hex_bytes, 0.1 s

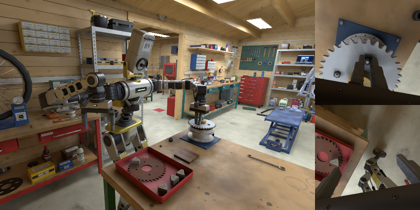R -248 288 674, 0 100 0, -100 0 7, 110. L 267 368 977, 0 100 0, -75 0 66, 12. Base. Camera 500, 1 26 97, 100 -3 0

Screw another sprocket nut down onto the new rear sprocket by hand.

800800800800800800008800800800804801868FF5800800800
